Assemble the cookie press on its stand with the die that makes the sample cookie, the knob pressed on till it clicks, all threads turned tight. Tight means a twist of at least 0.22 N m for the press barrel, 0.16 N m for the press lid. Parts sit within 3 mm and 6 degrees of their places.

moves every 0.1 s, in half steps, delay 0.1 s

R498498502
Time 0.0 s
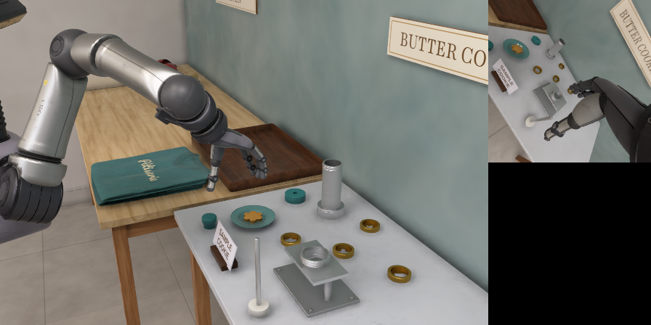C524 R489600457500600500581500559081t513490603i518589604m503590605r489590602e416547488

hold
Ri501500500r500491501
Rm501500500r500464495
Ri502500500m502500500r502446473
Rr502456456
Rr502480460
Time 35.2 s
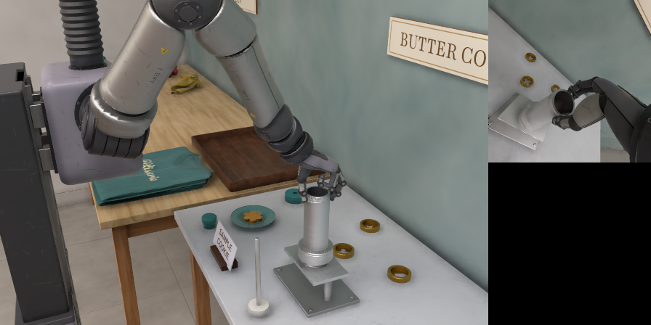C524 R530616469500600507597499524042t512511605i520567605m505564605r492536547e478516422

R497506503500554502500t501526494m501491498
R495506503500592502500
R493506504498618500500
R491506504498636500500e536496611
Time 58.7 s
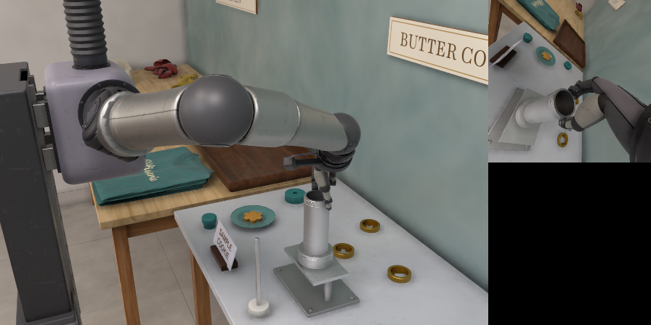C524 R531619471500600501501499600041t506512604i519567605m504564605r491536547e485548398

Rt497504499i500499500m501499500
Rt494503499i501500500m501499500
Rt496501499i500501500m501501500
Rt498499499i500503500m501501499
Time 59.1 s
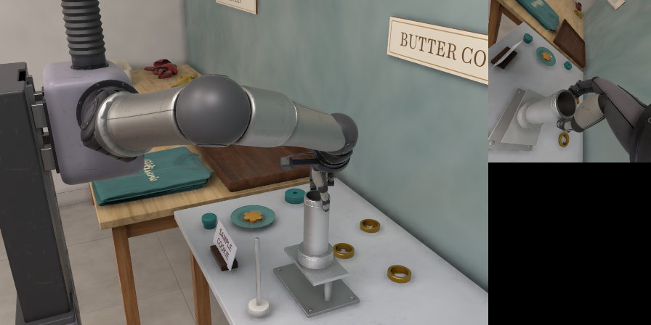C524 R530619471500600500501500600043t501511603i520569605m504566605r491536547e485548398

Rt502495500i500506500m501504500r500499501
Rt507489501i500509500m501510500r500499504
Rt510490501i500505500m501511500
Rt508495501i500501500m500506500r501499505
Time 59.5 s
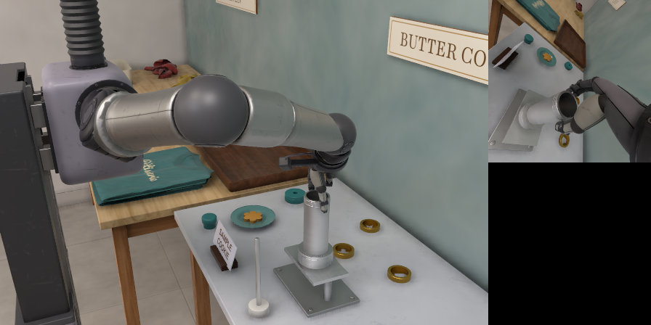C524 R529619471500600500501500600061t507503604i519577606m505575605r491535550e485548398

Rt505500501m500501500r501499504
Rr500499504
Rm500499500
Rt501501500
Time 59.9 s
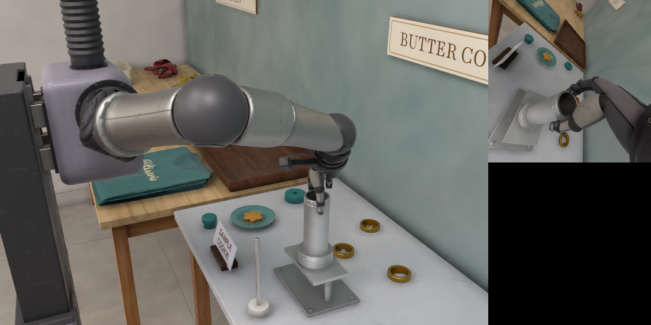C524 R529619471500600500501500600060t512503605i519576605m505576605r491534555e485548398

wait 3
R496498501
Rt500504500i500497500m500496500
R494498501498502500500t500512500i500489500m500488500
R496500501i500489500m500488500
Rt500501500i501497500m500496500
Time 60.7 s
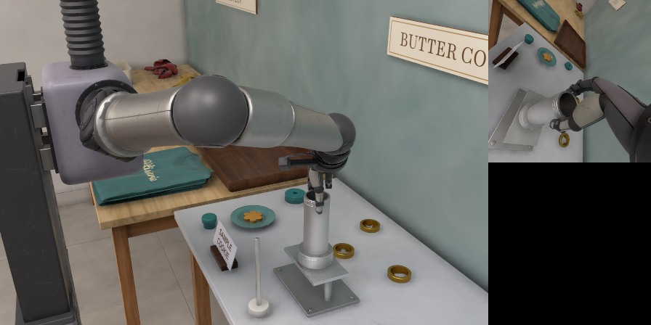C524 R529619471500600500501500600048t512509605i519569606m505569605r491534555e485548398

Rt501509499i500499500m500498499r500500499
Rt502524496i499492499m500491498r500500498
Rt504536490i498484498m500485496
R499498502i499484497m500484495r500500498
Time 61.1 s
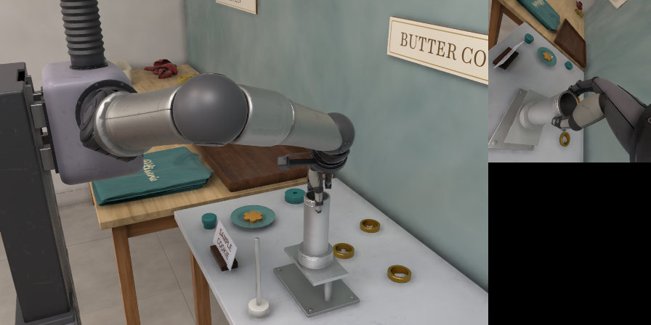C524 R529620471500600500502500600044t512511604i520568606m505568605r491534554e485548398

R499498502500502500500t504536488i499480496m500480494r500500498
R499498504500514500500t504536488r500500498
R497498503500530500500r500500498
R497498503500540498500r500500498
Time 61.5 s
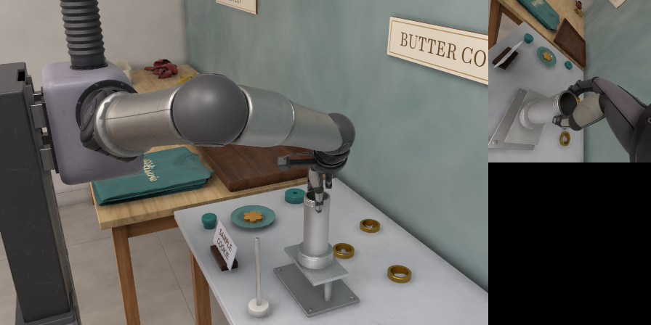C524 R529620471500600500505500600043t511512604i521567605m506568605r491534552e484547397

R499498502500542498500
R500498502500530500500t509534490i497484497m498482495r500501498
Rt512531492i497486498m498484496r500501498
Rt515528494i497488498m498485497
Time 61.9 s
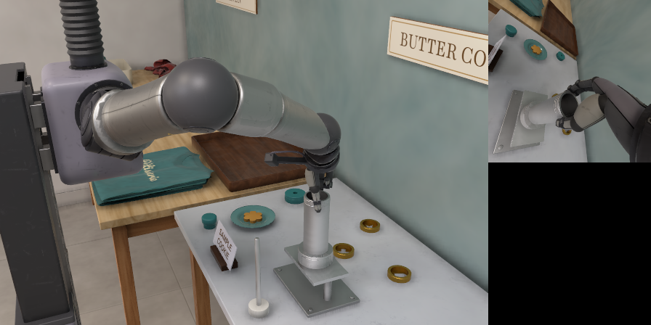C524 R528620471500600500525500597042t504512604i522566605m507568605r491534549e482542398

Rt516525495i497490498m498486497r500501498
Rt515523495i497491498m498487497
Rt513522496i497491499r500501499
R504498501500510498500t512525494i497489498m498485496
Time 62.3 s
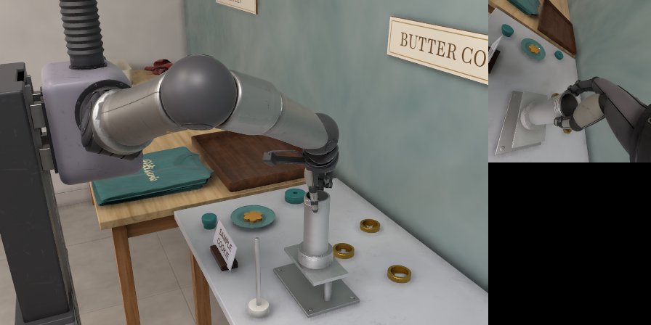C524 R528620471500600500526500597043t510512604i521566605m506569605r491535547e482542398

R503498503500524498500t511531491i497486497m498482495
R504498501500534498500t511533490i497485497m498481495
R504498501500540500500t512535489i496484497m498480494
R506498501500534500500
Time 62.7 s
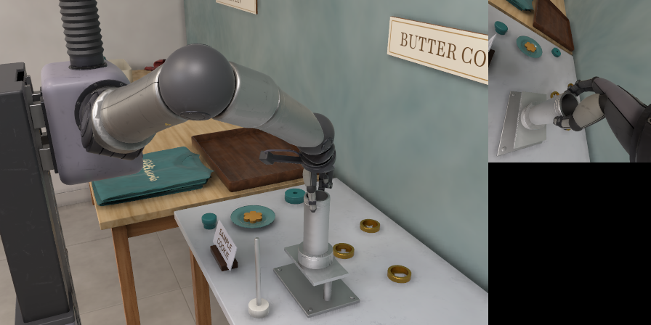C524 R528620471500600500536500593042t509512604i521565605m507569605r491536547e481536401

R508498500500524500500t514535489i496485497
Rt516534490i497487498
R508498498t517531491i497488498m497482495
Rt517529492i497489498m497484496
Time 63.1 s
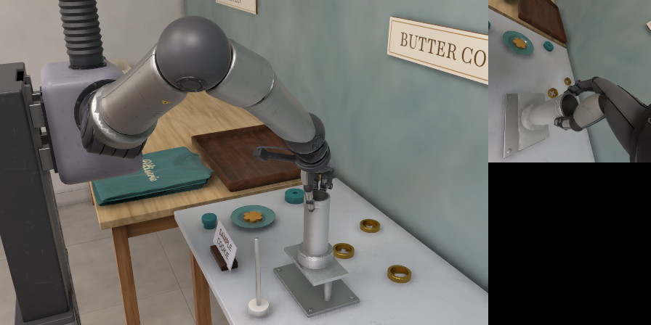C524 R528620471500600500546500589042t508512604i521565605m507569605r491536547e481532404

Rt517527493i496490498m497485496
Rt507518496i498493499m498489498
Rt493502500i500498500m500496500
Rt491492501i501502500m501501500
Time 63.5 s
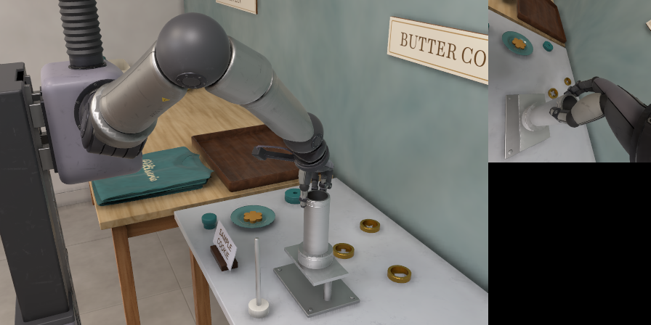C524 R527619472500600500547500588035t524518604i520564605m505569605r491536547e481531405

Rt492491501i501503500m501502500
Rt492492500i500504500m501503500
Rt492495500i500504500m500504500
Rt495491499i499509500m500509500r500499504
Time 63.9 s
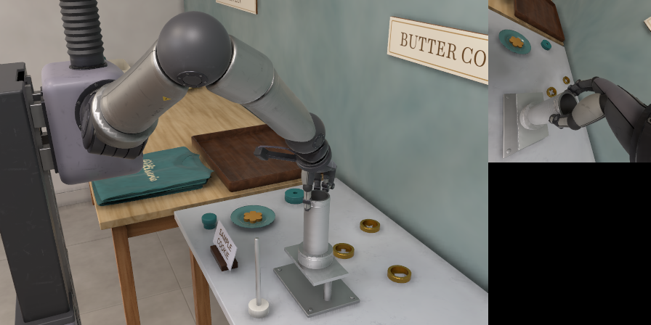C524 R529619471500600500548500588048t517509605i522568605m507571606r491536547e481531405

Rt497494500i498509500m499505500
Rt500496500i499505500m499501500r500499504
Rt501500500i499500500r500499504
Rr500499504
